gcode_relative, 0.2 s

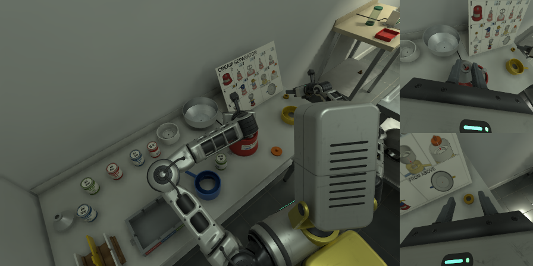R 630 -546 77, 78 -7 -63, -9 -100 0, 55. L 497 -51 260, 74 -31 -60, -39 -92 0, 25. Base. Camera 22 306 873, 58 -24 -78, -45 -89 -6

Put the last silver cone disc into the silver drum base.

T2 G91 G1 X-3.7 Y-43.1 Z7.0 A0.1 B0.1 C-6.9 S0.0
